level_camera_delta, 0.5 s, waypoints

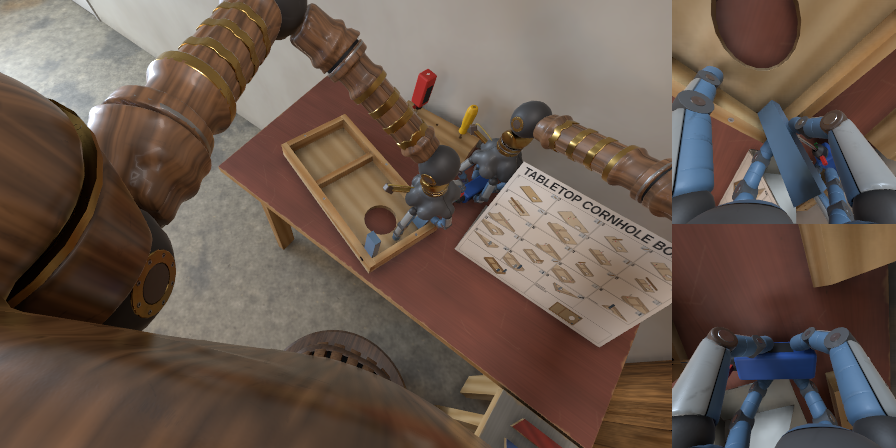R 432 832 547, -4 100 3, 97 4 -24, 50, tips 0 -34 176, 31 -6 175, -5 35 176, -38 5 178. L 263 807 437, 19 97 14, -55 -1 83, 27, tips 0 23 177, 115 0 177, 1 -24 177, -116 0 177. Base. Camera 876, 0 90 45, 100 0 0

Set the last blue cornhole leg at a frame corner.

R494500498499500501485t497521489i473525484m522466477r535476479 L501509501500500499486t500475485i500500500m499536477r500500500 B500500500
